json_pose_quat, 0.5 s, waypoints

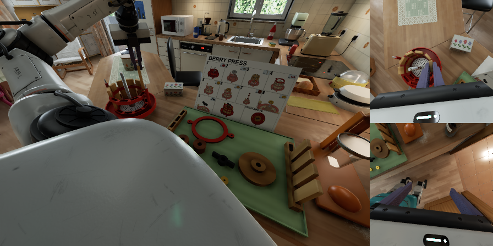R 330 -280 347, 0 0 -100, 0 -100 0, 128. L 251 692 251, 6 37 -93, 99 -16 0, 11. Base. Head 58 44. Camera 114 70 470, 38 61 -69, 85 -53 0
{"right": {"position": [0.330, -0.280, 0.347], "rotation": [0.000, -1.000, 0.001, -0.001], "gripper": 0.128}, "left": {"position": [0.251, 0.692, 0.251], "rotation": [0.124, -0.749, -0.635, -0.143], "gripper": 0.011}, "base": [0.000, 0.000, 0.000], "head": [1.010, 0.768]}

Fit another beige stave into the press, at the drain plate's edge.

{"left": {"position": [0.251, 0.692, 0.187], "rotation": [0.122, -0.749, -0.635, -0.144], "gripper": 0.000}, "head": [1.008, 0.768]}
